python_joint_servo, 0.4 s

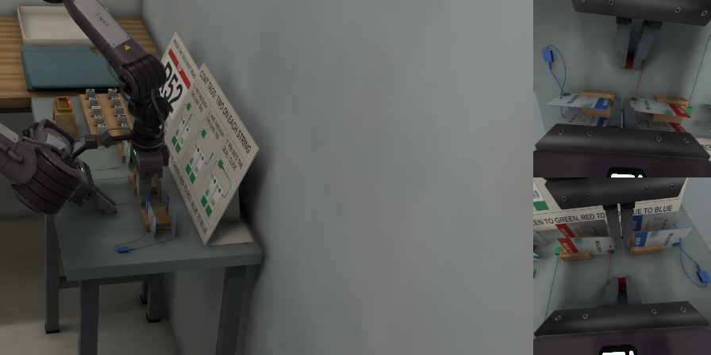R joints 55 17 -100 96 -29 -77 127, 471 37 16, 71 0 -70, 0 -100 0, 13. L joints 92 4 -124 67 -59 15 -23, 545 32 42, 1 -1 -100, -1 100 -1, 3. Torso joints 719. Base. Camera 196 -1566 1050, 31 81 -50, 95 -29 12
right.servo_j([0.957, 0.294, -1.737, 1.679, -0.505, -1.335, 2.219])
right.gripper.move(0.013)
left.servo_j([1.614, 0.063, -2.166, 1.164, -1.023, 0.255, -0.396])
left.gripper.move(0.003)
torso.move(0.719)
base.move(0.000, 0.000, 0.000)

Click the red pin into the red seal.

right.servo_j([0.956, 0.294, -1.737, 1.677, -0.506, -1.332, 2.219])
right.gripper.move(0.000)
left.servo_j([1.588, 0.132, -2.153, 1.324, -1.002, 0.145, -0.325])
left.gripper.move(0.005)
